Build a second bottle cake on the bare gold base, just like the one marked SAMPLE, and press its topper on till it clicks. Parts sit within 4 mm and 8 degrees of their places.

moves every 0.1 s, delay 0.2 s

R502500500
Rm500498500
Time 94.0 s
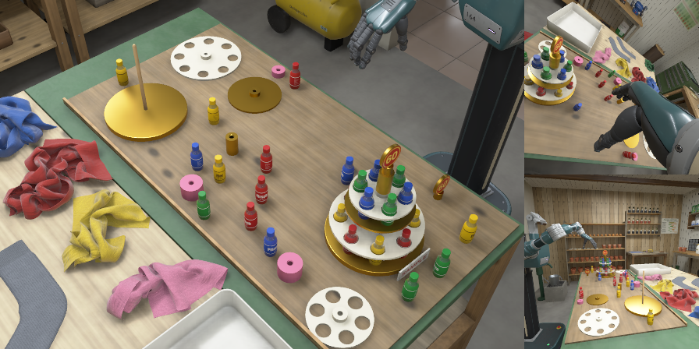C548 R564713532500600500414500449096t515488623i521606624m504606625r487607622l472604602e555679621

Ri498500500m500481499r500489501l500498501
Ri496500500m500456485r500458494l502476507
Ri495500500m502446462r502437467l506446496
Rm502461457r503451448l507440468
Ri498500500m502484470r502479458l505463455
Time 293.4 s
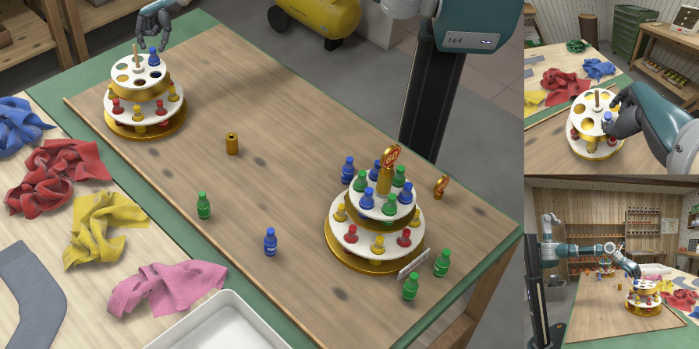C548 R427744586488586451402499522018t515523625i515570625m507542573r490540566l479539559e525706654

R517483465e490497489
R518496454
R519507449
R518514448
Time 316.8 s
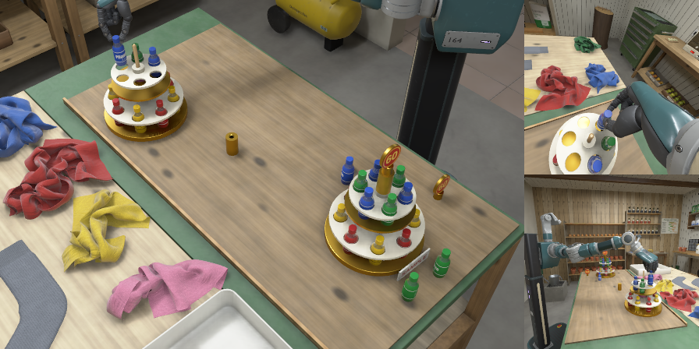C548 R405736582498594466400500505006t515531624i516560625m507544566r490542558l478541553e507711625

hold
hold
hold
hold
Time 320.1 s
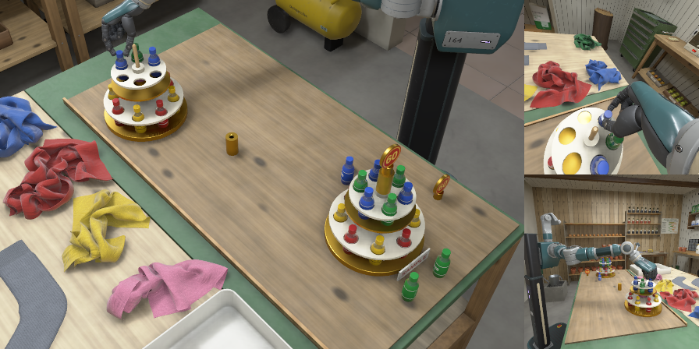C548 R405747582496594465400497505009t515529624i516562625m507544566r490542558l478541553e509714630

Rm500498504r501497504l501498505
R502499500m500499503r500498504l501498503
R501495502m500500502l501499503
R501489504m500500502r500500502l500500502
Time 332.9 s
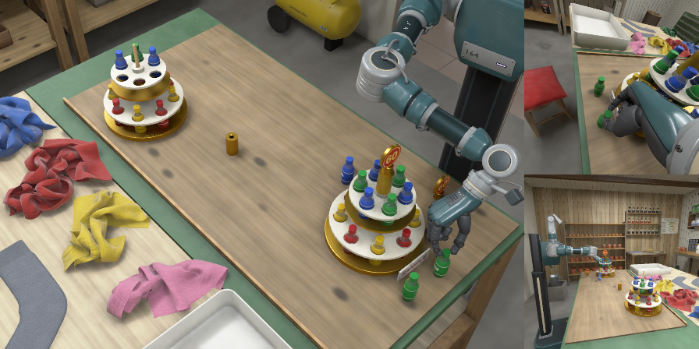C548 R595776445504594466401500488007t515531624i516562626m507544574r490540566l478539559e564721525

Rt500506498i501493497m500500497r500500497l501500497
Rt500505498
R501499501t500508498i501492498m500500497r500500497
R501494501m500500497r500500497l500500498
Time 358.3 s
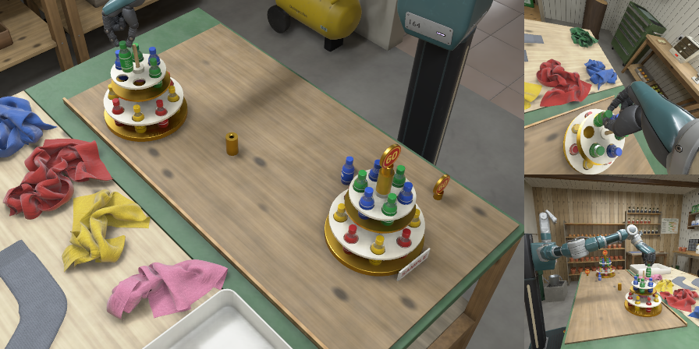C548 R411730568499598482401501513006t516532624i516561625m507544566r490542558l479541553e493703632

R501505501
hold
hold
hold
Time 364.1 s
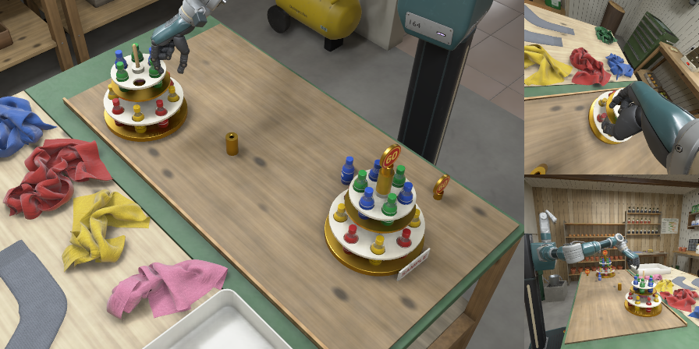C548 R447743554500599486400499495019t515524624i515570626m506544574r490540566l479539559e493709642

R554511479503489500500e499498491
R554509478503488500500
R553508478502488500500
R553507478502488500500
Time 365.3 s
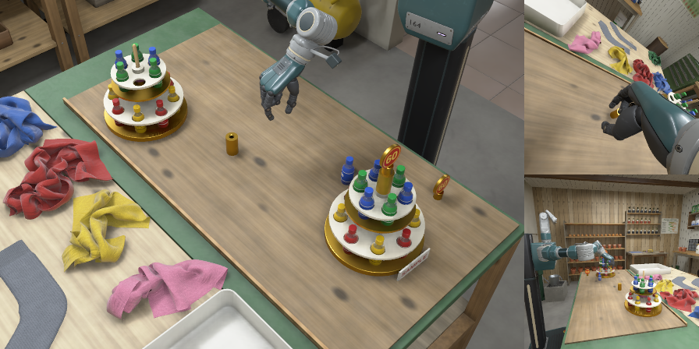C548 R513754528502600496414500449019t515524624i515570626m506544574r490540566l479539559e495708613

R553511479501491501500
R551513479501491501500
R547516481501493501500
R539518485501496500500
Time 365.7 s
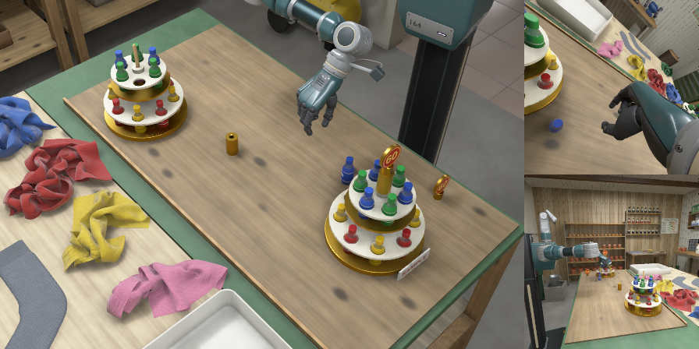C548 R535759519500600499422499437019t515524624i515570626m506544574r490540566l479539559e501709595

R529518490500498500500
R516515494
R507511498
R502506499
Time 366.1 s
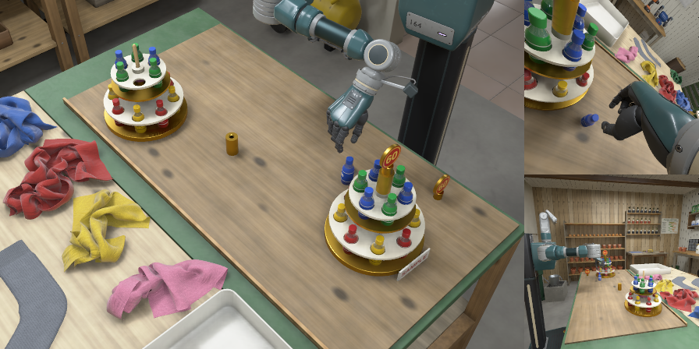C548 R550766513500600500426500433019t515524624i515570626m506544574r490540566l479539559e506713585

R502502500
hold
hold
hold
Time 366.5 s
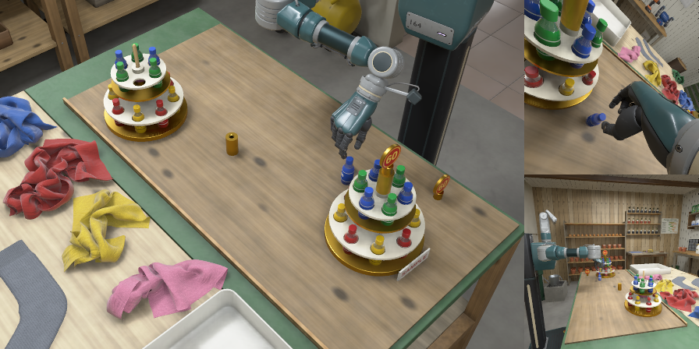C548 R551769513500600500426500433019t515524624i515570626m506544574r490540566l479539559e507714584

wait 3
R500500500
hold
R501500500
hold
hold
R502501500
R502504500
R502508500
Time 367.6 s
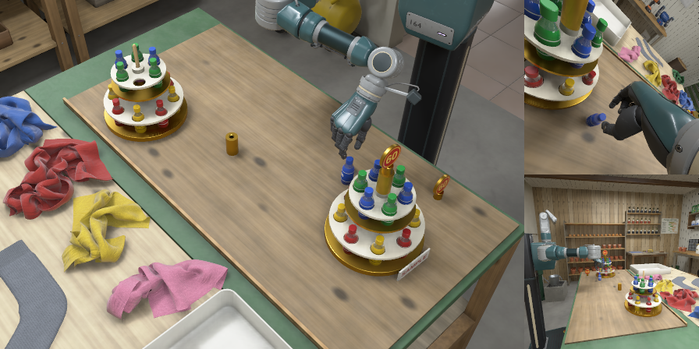C548 R550769513500600500426500433019t515524624i515570626m506544574r490540566l479539559e507714584

R502512501i500499500
R501513501t500504500i500494500
R501511500
R501508500t500504500i500494500
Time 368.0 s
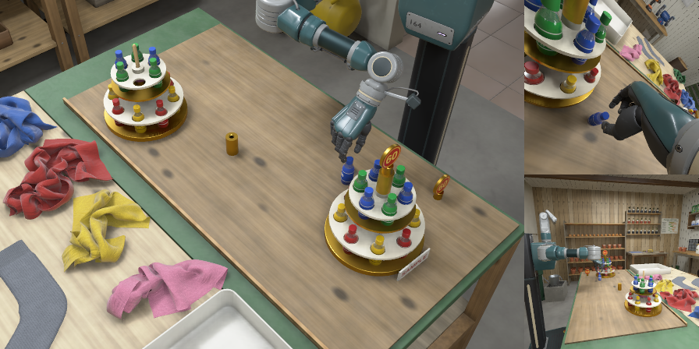C548 R551774513500600500426500433017t515524624i515569626m506544574r490540566l479539559e507716584

R502506500t500504500i500494500
R502504500i501494500
Rt500504500i501494500
Rt500504500i501495500
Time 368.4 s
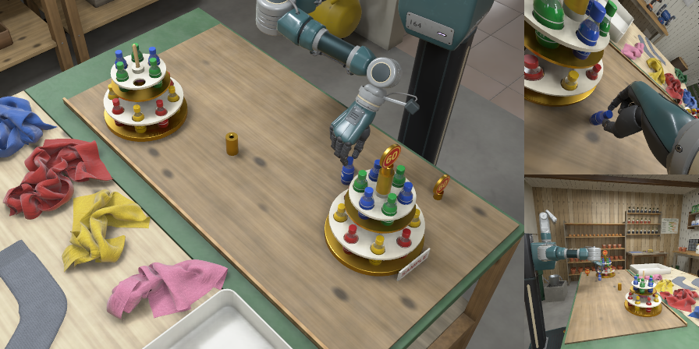C548 R551776513500600500426500433008t515530624i515561626m506544574r490540566l479539559e507718584

Rt500502500i500496499
Rt501505498i501492497m500500497r500500498l500501498
Rr500500497l501500497
Rt501509498i501492498m501500497l501500497
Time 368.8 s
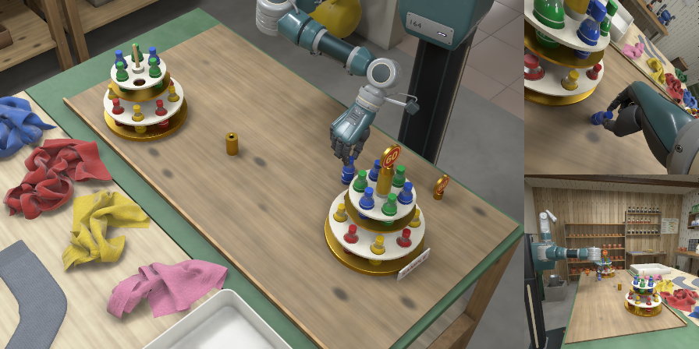C548 R551776513500600500426500433007t515530625i516558626m506544573r490540565l479539559e507718584

R500496501m501500497r500500497l500500498
R499490502m500500497r500500497l500501498
R491482505
R480476509m500500497r499501498l500501498
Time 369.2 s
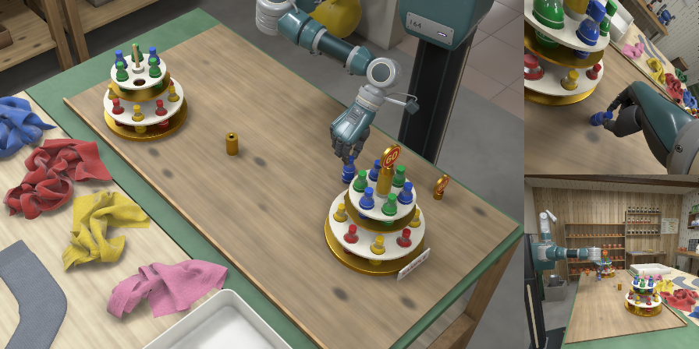C548 R550775513500600500426500433006t515531624i516559626m507544569r491540561l479539555e506717585

R467473513500501500500
R458474517
R452477519500502500500m500500498r500501498
R451481520500503500500
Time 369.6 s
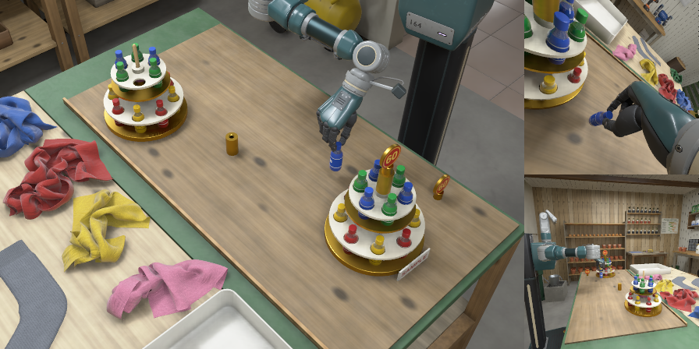C548 R537765518500600499425500434006t515531624i516559626m507544567r490541559l478540553e500711596

R451483520500503500500
R450485520501503500500
R449486521501504501500
R449487521500504501500
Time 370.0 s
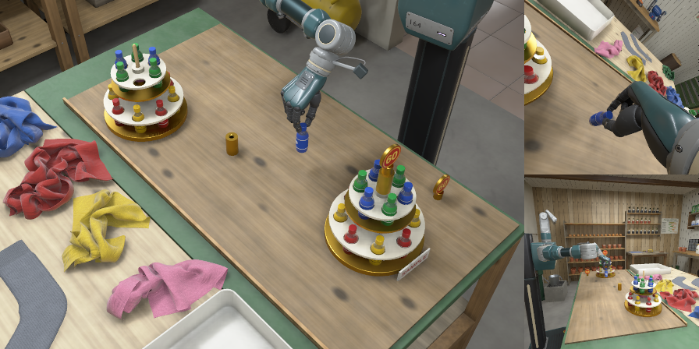C548 R516758526501600500423500437006t515531624i516559626m507544565r490542558l478540553e494709615

R449488521500504501500
R449488521500504500500
R449489521500503500500
R449489521500503501500
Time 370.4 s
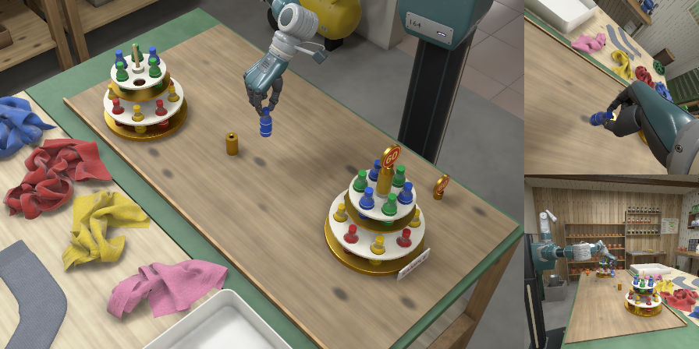C548 R494753535500600500419500441006t515531624i516559626m507544565r490542558l478540553e493708630

R450486521500504501500
R452481520500504500500
R453478520500504500500
R452478520500504501500
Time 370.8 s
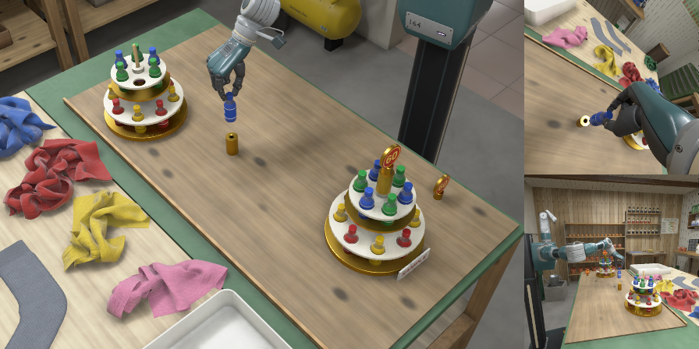C548 R472747543500600500416500445006t515531624i516559626m507544565r490542558l478540553e493708640

R452478520500504501500e502493508
R452479520500503501500
R451480520500503501500
R451482520500503501500
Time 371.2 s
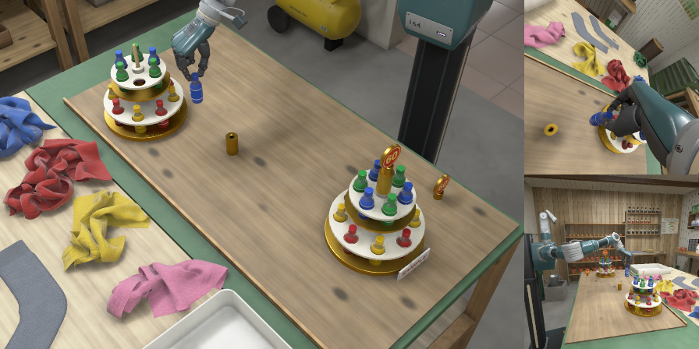C548 R451738551500600500414500450006t515531624i516559626m507544565r490542558l478540553e494706643

R451485520500503500500
R452488520500503501500
R458494518
R466502515500501501500
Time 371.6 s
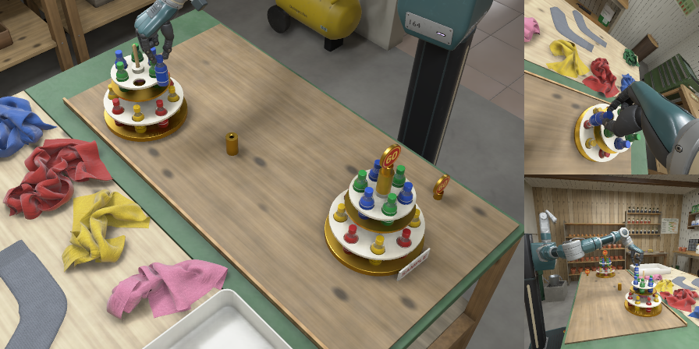C548 R432733559501600500412501453006t515531624i516559626m507544565r490542558l478540553e494704641

R478508510
R489509504t500507498i502491497
R498506502
hold
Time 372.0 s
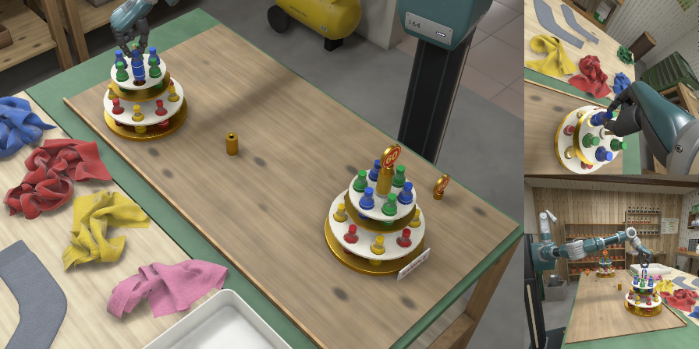C548 R419734564501600500411501454006t515531624i516559626m507544565r490542558l478540553e493704637

R502500501
hold
hold
hold
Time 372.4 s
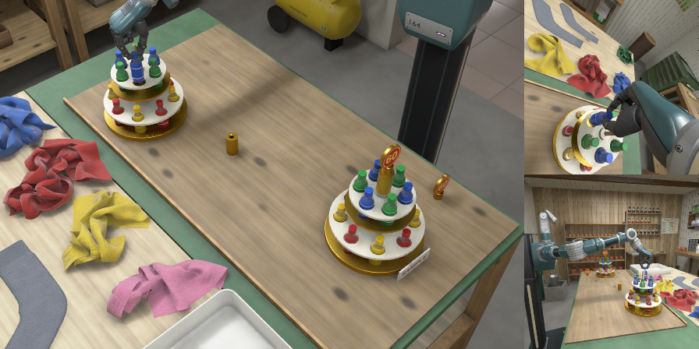C548 R418736564500600500411500454006t515530624i517558626m507544565r490542558l478540553e493705637

Ri500493498
hold
hold
R502499500
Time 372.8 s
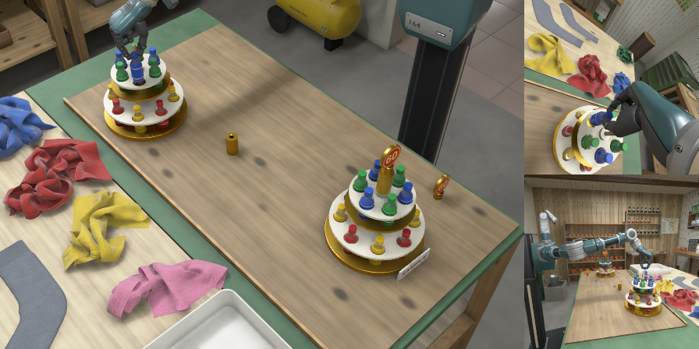C548 R418736564500600500411500454006t515530624i516558626m507544565r490542558l478540553e493705637

hold
hold
R503498500
hold
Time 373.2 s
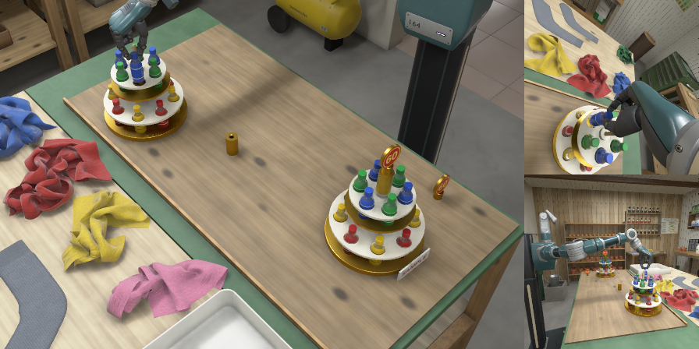C548 R418736564500600500411500454006t515530624i516558626m507544565r490542558l478540553e493705637

hold
hold
hold
R501499500
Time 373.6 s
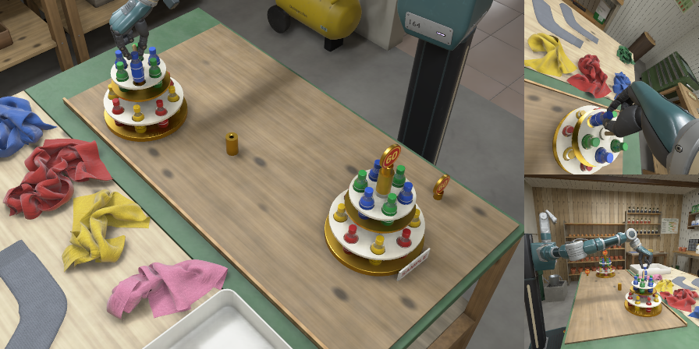C548 R418736564500600500411500454006t515530624i516558626m507544565r490542558l478540553e493705637

R501500500
R502502500
R502503500
R502503501
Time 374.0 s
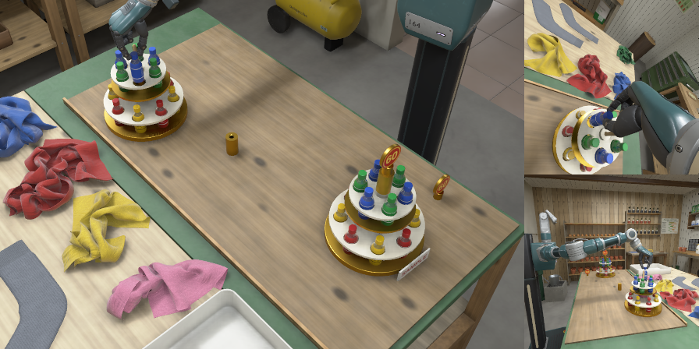C548 R418736564500600500411500454006t515530624i516558626m507544565r490542558l478540553e493705637

R502503501
R502503500t502508498
R502504500
R502504500499500500500
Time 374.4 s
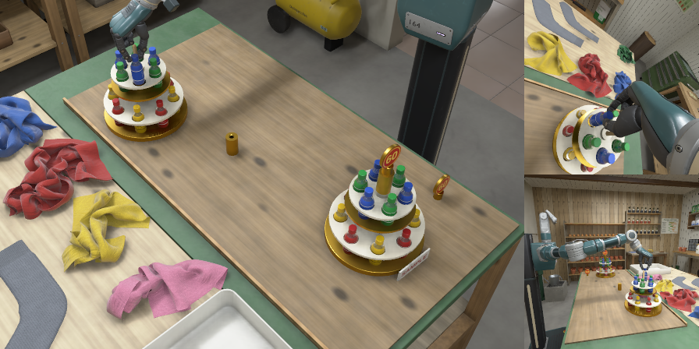C548 R418738564500600500411500454006t515530624i516558626m507544565r490542558l478540553e493706637

R502504500
R502504500
R502505500
R502505501
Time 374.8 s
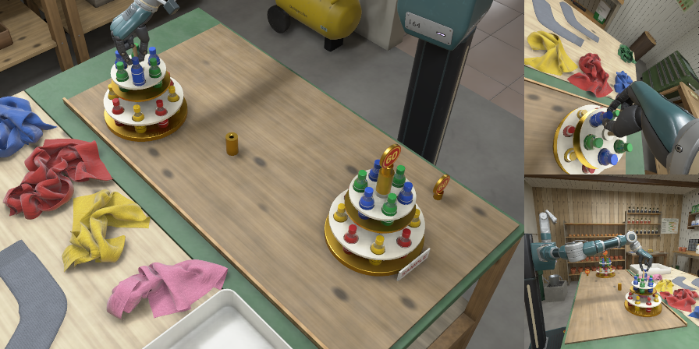C548 R418740564500600499411500454006t516530624i516558626m507544565r490542558l478540553e493707638

R501504501
R501503501
R502504500499500500500
R502504500
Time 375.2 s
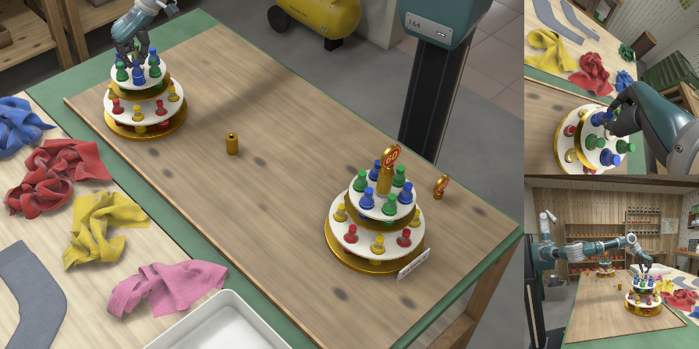C548 R418742564500600500411500454006t516530624i516558626m507544565r490542558l478540553e493708638

R502504501
R501504501
R502505501
R502504500
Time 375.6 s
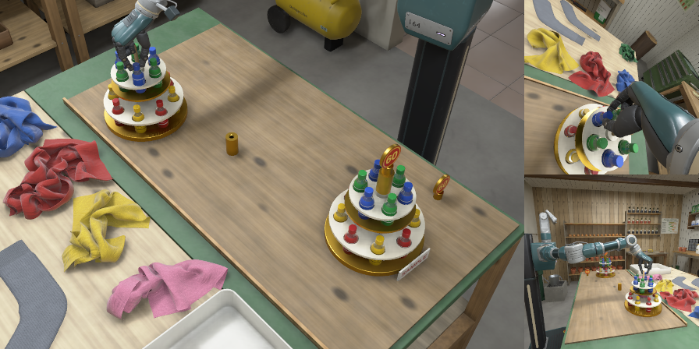C548 R418745564500600499411500454006t516530624i516558626m507544565r490542558l478540553e493709639

R502504500t500506499i501494498
Rt500502500i500498500
R502501500t500499500i500501500
Rt500499500i500501500
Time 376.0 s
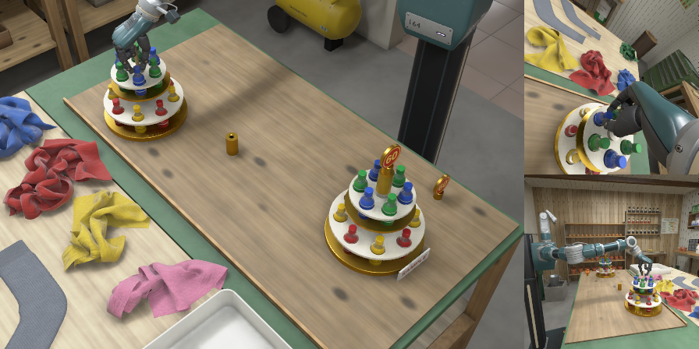C548 R418747564500600499411500454007t515530625i516559626m507544565r490542558l478540553e493710639

Rt500498500i500502500
Rt500498500i499503500
Rt500494499i499508499m500500502r500499502l500500501
Rt500493500i499510499m500498504r500500503l500499504
Rt500496500i500508499m500498504r500500504
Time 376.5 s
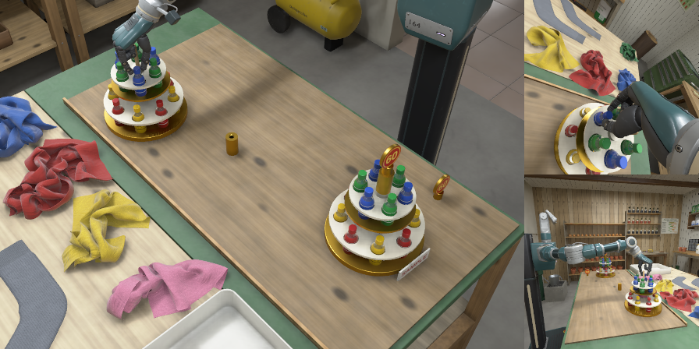C548 R418747564500600499411500454010t515528625i515561626m507544565r490542558l478540553e493710639

Rt500500501m500499504r500500504l501499504
R503498499t500501500i500501500r500500502
R507496496m500501504r500500502
R515495492m500500502r500500502l500500501
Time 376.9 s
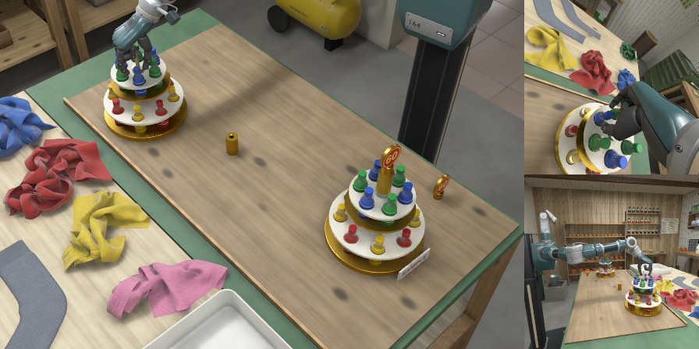C548 R418747564500600499411500454019t515522625i515571625m507543570r490541563l479539558e493710639

R525498488i500499500m500500502l500500501
R535504486m499501502r500499501l500500501
R543513485499501499500r500499501
R547518485496503498500t500495500i500505500e502505514
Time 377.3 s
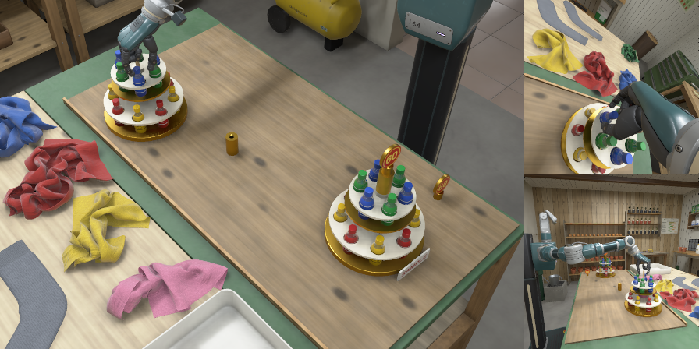C548 R425746560500600499411499454019t515523624i515571625m507543573r490541565l479539559e493710642

R548519484494505496500t500493500i500507500e502505512
R548517483492507496500e501505507
R548517482491508496500e501506506
R547517483490508496500
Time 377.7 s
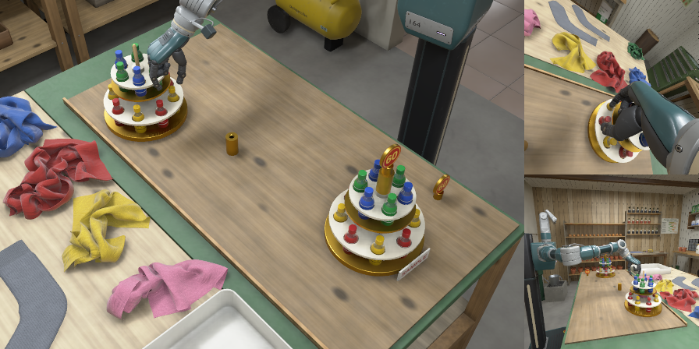C548 R444753554503600492409500459027t515518624i515576625m506544574r490540566l479539560e494712646

R547518483489509495500
R546520483489508496500
R542524484491507497500
R535526487492506498500
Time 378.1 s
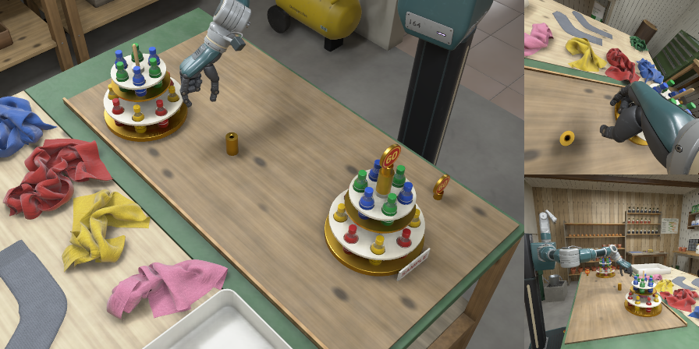C548 R464761546507597477404500471030t515516624i515578625m506544574r490540566l479539560e494715647

R525526491494505498500
R516523495
R508517498
R503509499
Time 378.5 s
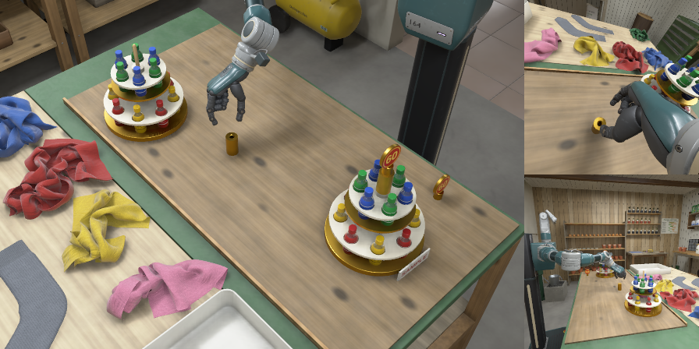C548 R476771541507594467402500478030t515516624i515578625m506544574r490540566l479539560e494719646

R501503500
hold
hold
hold
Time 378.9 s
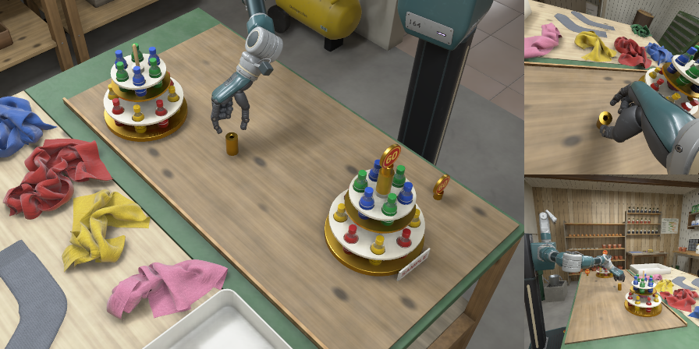C548 R478776540508594467402500479030t515516624i515578625m506544574r490540566l479539560e494720645

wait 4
R501499500
hold
hold
R501502500
R501506500
R501510500
R501513500t500504500i500497500
R502513500t500506500i500495500
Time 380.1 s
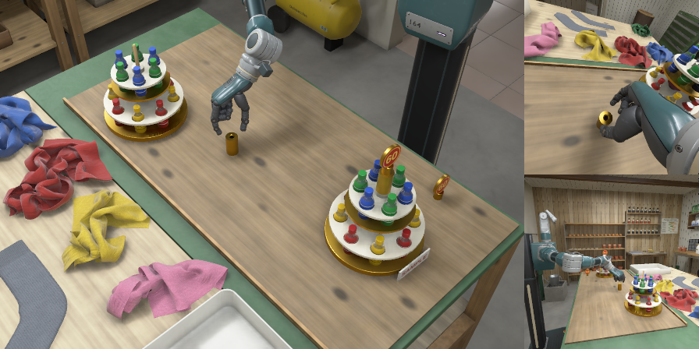C548 R477778540508594467402500478030t515516624i515578625m506544574r490540566l479539560e494721644

R501511501i500495500
R501508501t500505500i500495500
R501506500t500504500i500495500
Rt500504500i500495500
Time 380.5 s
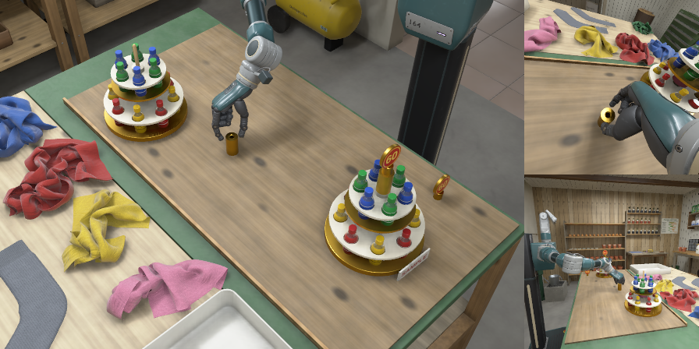C548 R477783541508594467402500479021t515522624i515573625m506544574r490540566l479539560e494723644

R502500500t500504500i500495500
Rt500505500i500495500
Rt500501500i500498500
R501499500t500505498i500494498m500500499r500500499l500500499
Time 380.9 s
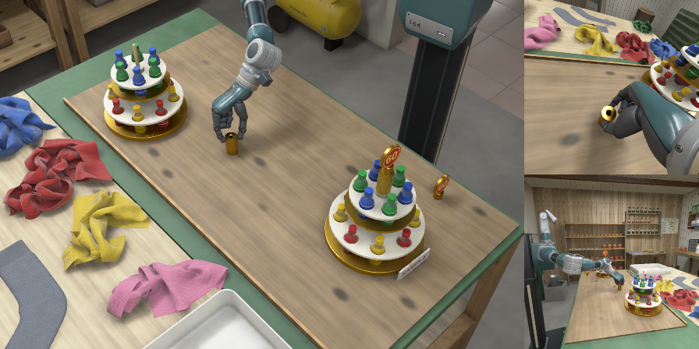C548 R478784540508594467402500479015t515526625i515568626m506544574r490540566l479539560e494723644

Rt501509497i501490497m501500497r500500497l501500497
R501498500t501512497i501489497
R500493501m500500497r500500497l501501497
R498487503m500500497r500500497l501501497e500492504
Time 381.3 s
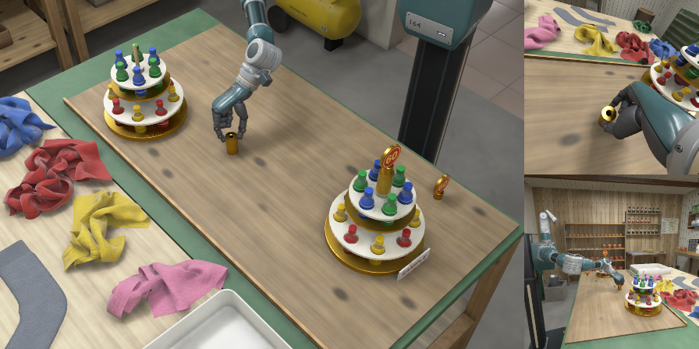C548 R477784540508594467402500479014t515526624i515567625m506544572r490540564l479539558e494723644

R491477507500501500500m500500497
R484468511m500500497r500500497l500500498
R477461515500502500500
R473457518500504500500m500500497r500501497l500500498
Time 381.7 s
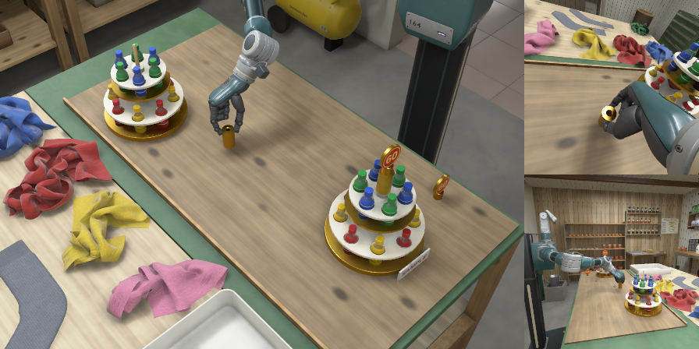C548 R473775543507594467402500479014t515527624i515567625m507544568r490540560l479540554e494719647

R471456519500505500500
R470456520500505500500m500500497l500501498
R470457520500505501500m500500497r499501499
R470458521500505501500
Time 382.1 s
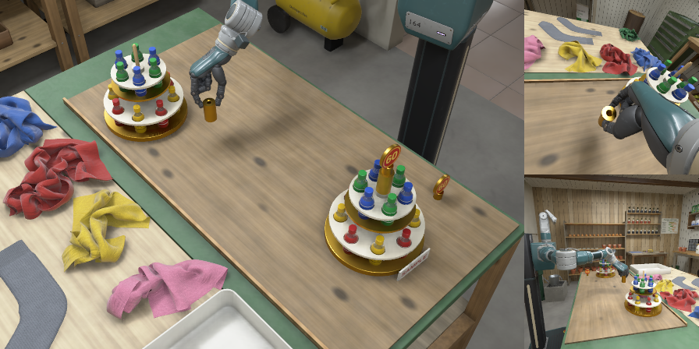C548 R461757551505594466401501486014t515527624i515567625m507544565r490541557l479540552e495715653

R468460521500505500500
R466461522500506500500m500501499r500501499l500501500
R466463522500506500500
R465463523500506501500
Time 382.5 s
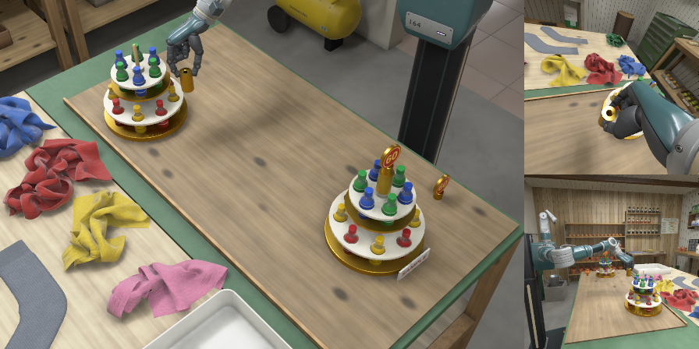C548 R448742558503594466400500492014t515527624i515567625m507544563r490542557l478541551e496712656

R465464523500505501500e500490497
R465465523500505501500e498488492
R465469523500505500500e498489490
R467475522500504500500
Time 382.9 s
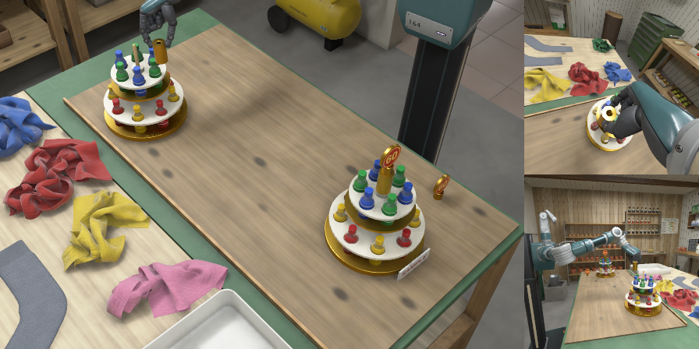C548 R431726569500594465400500501014t515527624i515567625m507545562r490543556l478542551e496707654

R473487519
R480498514500502501500
R489507508
R496509503
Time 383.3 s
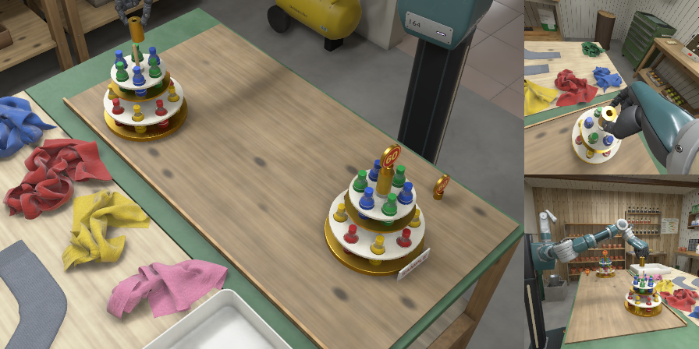C548 R418720576499594465400501505014t515527624i515567625m507545562r490543556l478542551e495705651

R501506501500500501500
hold
R502499500
hold
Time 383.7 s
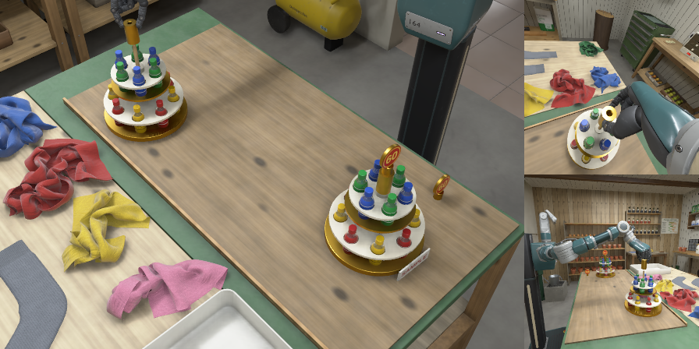C548 R417723577498594465400500505014t515527624i515567625m507545562r490543556l478542551e495706651

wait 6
R503499500
hold
R502499501
hold
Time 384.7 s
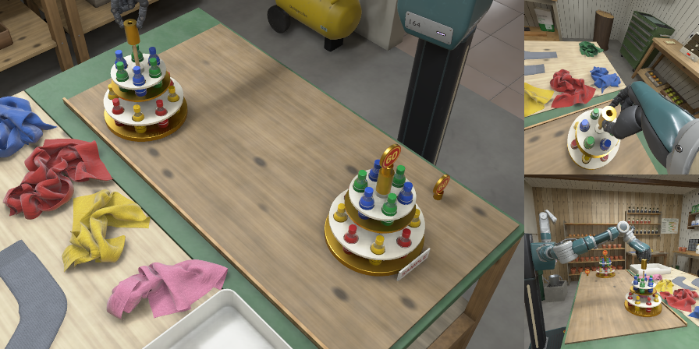C548 R417723577498594465400500505014t515527624i515567625m507545562r490543556l478542551e495706652

hold
hold
R501500501499500501500
R501502501
R501504501
